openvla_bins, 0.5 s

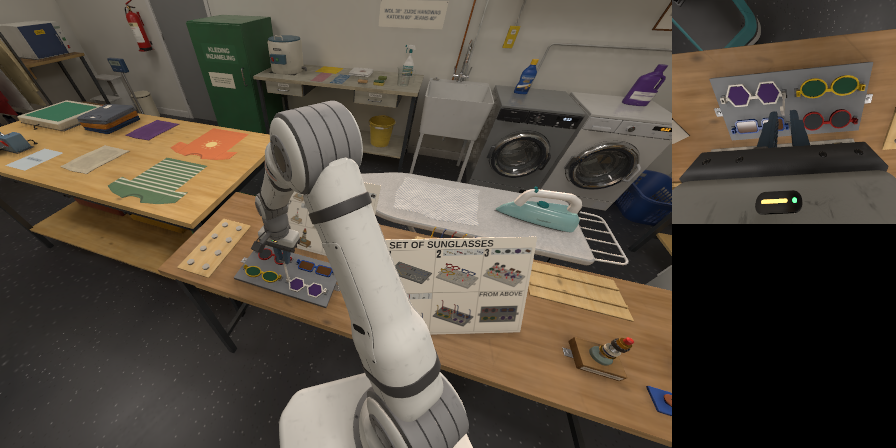R -166 110 825, 0 72 69, -94 -23 24, 16. Base. Head -13 44. Camera 1637, 0 -72 -69

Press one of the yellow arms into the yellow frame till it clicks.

177 96 117 129 128 128 37 128 128 128 128 128
